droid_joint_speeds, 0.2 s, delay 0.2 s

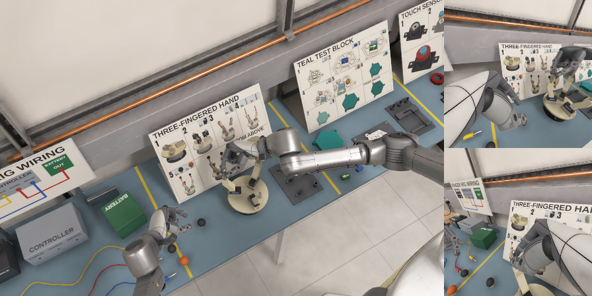R joints 45 22 -55 95 28 -48 80, 674 107 214, -5 66 -75, 99 12 4, 0, tips 17 41 134, 17 60 135, 7 49 68, -12 46 60. L joints 63 76 -104 94 16 19 111, 621 298 196, -16 -62 -77, -97 25 0, 10, tips 15 -32 134, 16 -70 136, 7 -46 80, -11 -43 71. Torso joints 874. Camera 131 446 1407, 44 -27 -85, -59 -81 -5

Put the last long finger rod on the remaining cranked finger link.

[0.00, 0.00, 0.00, 0.00, 0.00, 0.00, 0.00, 1.00, -0.004, -0.013, 0.006, -0.001, 0.009, 0.006, 0.000, 0.000, 0.000, 0.000, 0.000, 0.000, 0.00, 0.00, 0.00, 0.00, 0.00, 0.00, 0.00, 0.90, 0.000, 0.007, 0.000, 0.000, -0.006, 0.000, 0.000, 0.000, 0.000, 0.000, 0.000, 0.000, 0.000]
